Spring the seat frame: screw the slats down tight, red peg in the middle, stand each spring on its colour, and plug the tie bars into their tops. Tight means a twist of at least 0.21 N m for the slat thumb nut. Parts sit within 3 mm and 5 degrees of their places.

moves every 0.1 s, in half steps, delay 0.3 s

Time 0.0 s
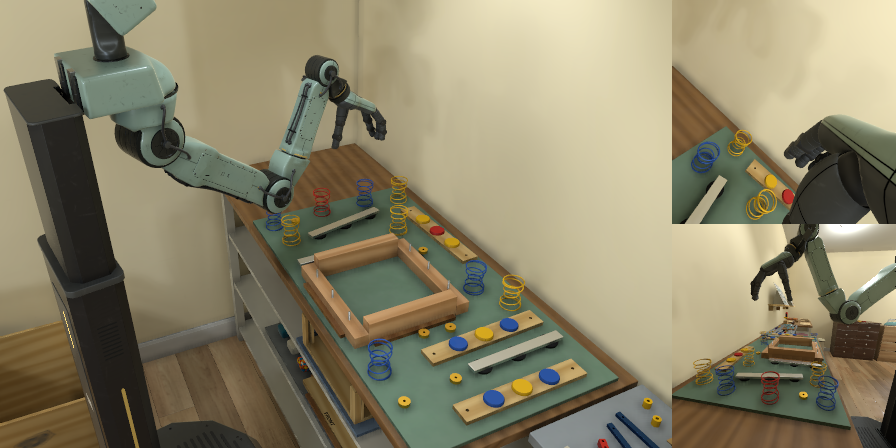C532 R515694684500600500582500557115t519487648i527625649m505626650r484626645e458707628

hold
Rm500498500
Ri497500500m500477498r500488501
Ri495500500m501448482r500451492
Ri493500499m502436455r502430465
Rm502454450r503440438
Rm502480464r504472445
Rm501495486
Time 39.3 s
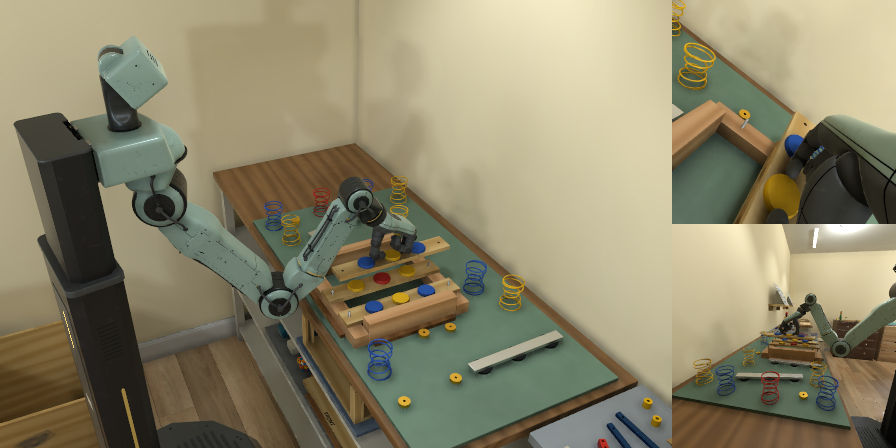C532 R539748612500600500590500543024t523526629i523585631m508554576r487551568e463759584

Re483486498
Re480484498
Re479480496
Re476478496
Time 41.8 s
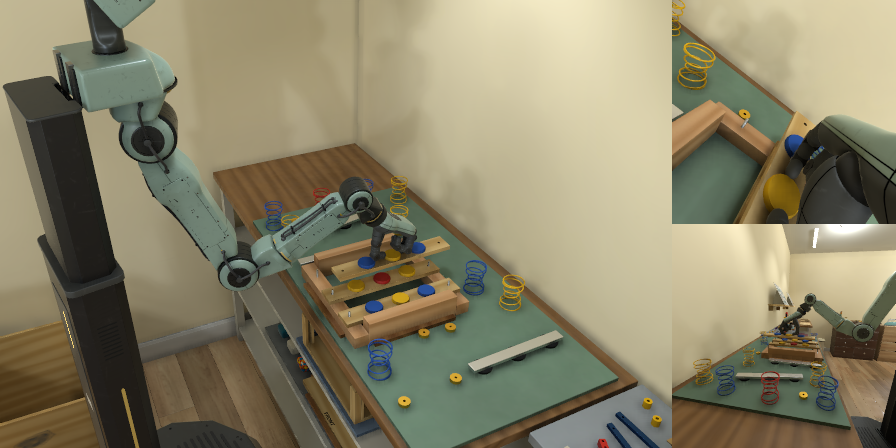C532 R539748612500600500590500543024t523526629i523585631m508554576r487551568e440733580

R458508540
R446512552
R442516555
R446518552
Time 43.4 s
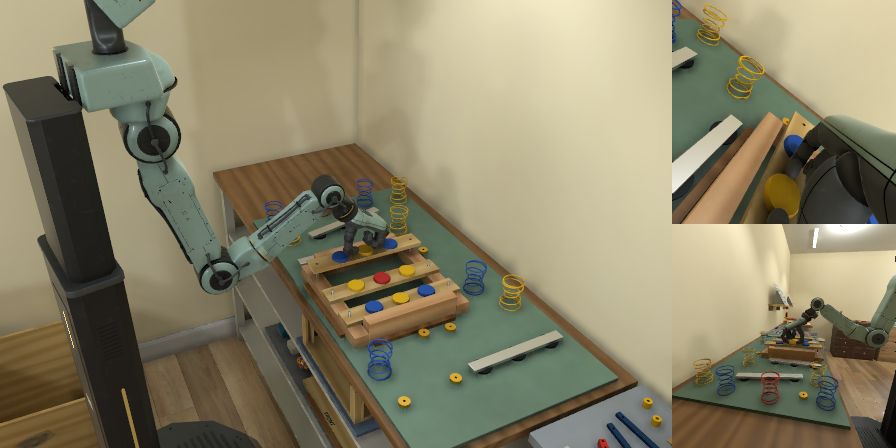C532 R521756629500600499590501543024t522526629i523585632m508554576r487551568e426737582

R500512500
R500516500
R500518500
R500518500
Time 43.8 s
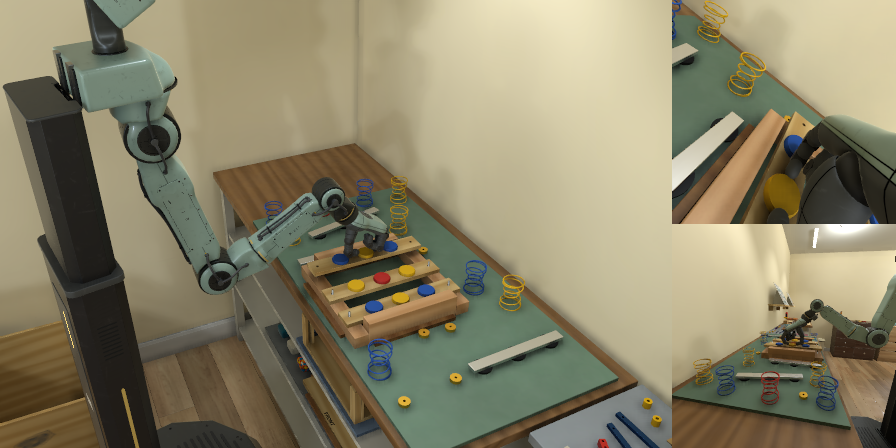C532 R522758629500600499590501543024t522527629i523585632m508554576r487551568e425738582

R499514498
R500508500
R500504500
hold
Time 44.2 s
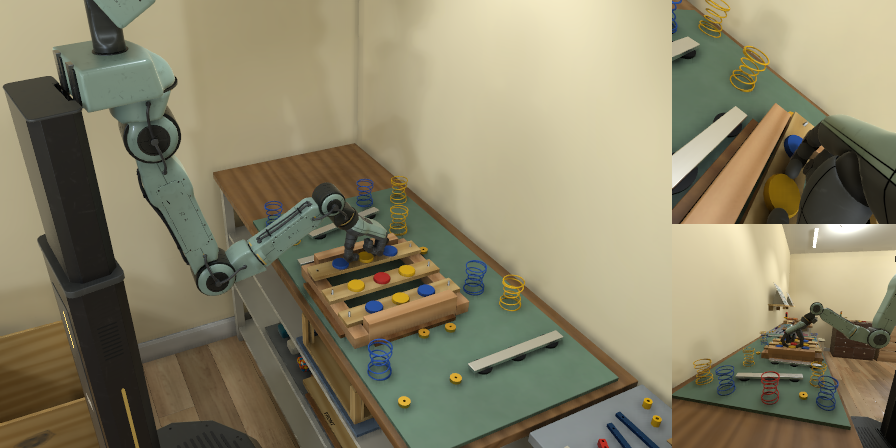C532 R522763629499600499590501543024t522526629i523585632m508554576r487551568e423738581

hold
hold
R497502500t500506498i501494498
R500502500498502501500t501500500i500499500
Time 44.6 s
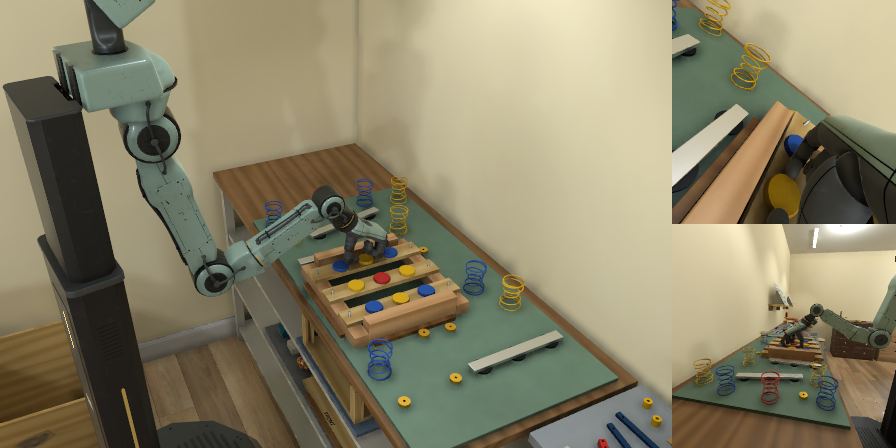C532 R522763629500600499590500543024t522526629i523585631m508554576r487551568e423738581

R500500500t500499500i500501500
R498498501
R496486505500498500500t500498500i500502500
R490472513500496500500
R475462532500490500500t499495503i499505501m500499504r500499504
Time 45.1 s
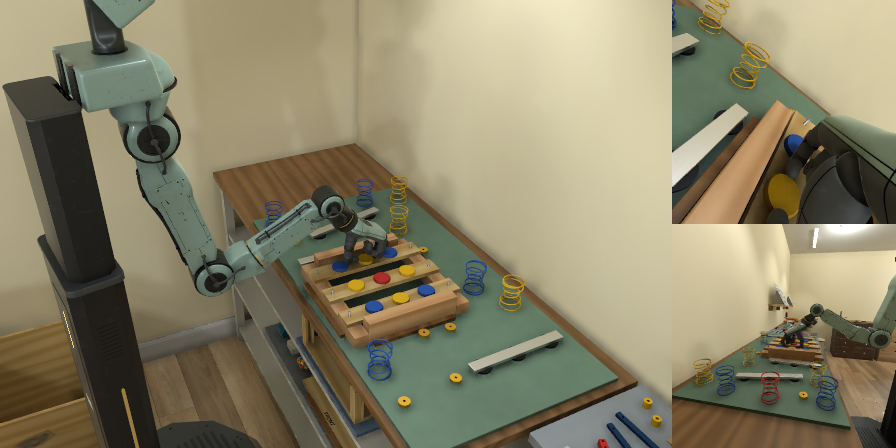C532 R521763629500600499590501543025t523526629i523586631m508554576r487551568e423738581

R460460553500484500500i499505502m500498508r500499506
R450462569500480500500i499504502m500498509r500499506
R445466576501478502500m500500508r500499506
R442468578501478502500m500500506r500499506
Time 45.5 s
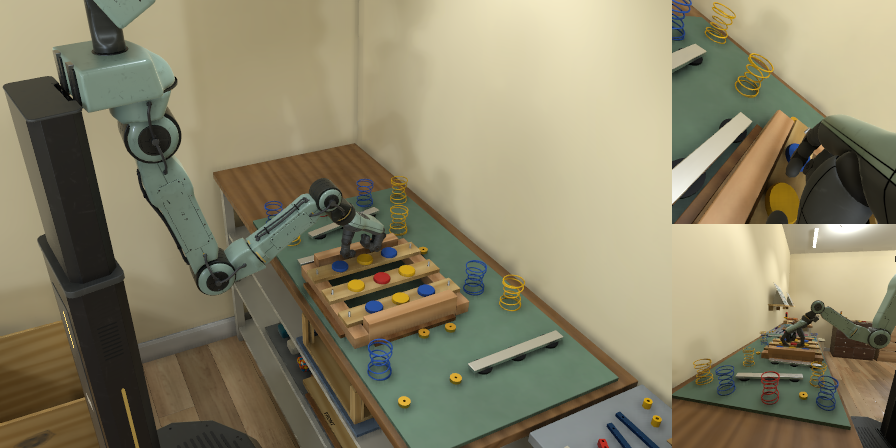C532 R517757634500600499588500548030t522522631i522589632m508553578r487551570e424738583

R439468578501478502500r500499505
R439468578501478502500m500500502
R442468578501476502500
R442470578501476502500
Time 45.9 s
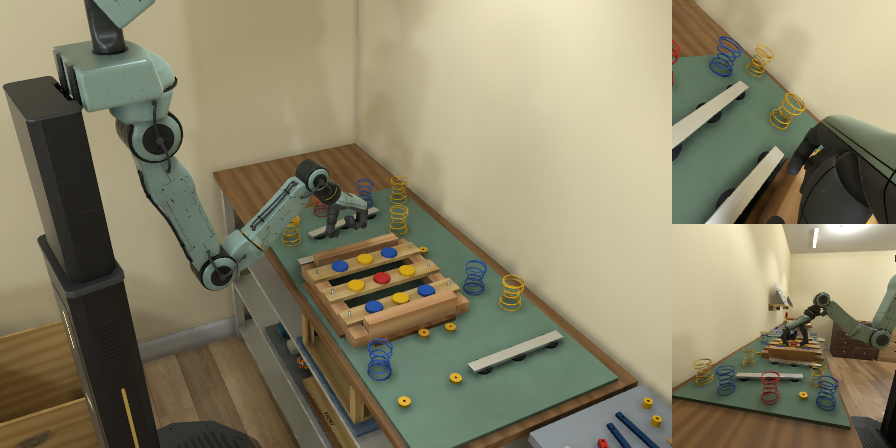C532 R505750651501600499579500561033t522520632i522592634m508552588r487549578e424737588

R440470579501478502500
R440472579501478502500
R438478581501476502500
R440486582501476502500
